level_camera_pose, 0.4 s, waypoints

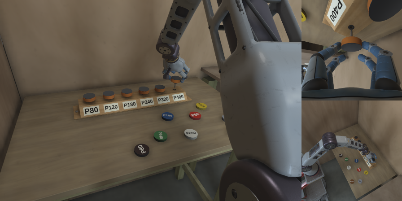R 150 354 865, 31 76 57, -88 0 47, 46, tips 19 -31 147, 18 31 147, -18 24 146, -18 -24 146. Camera 465, 3 50 86, 100 -6 0
R538589466531576557412500547046t500500500i500500500m500500500r500500500

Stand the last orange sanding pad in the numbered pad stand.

R537589466530577556411501546030t500509498i500489498m500496499r500504499
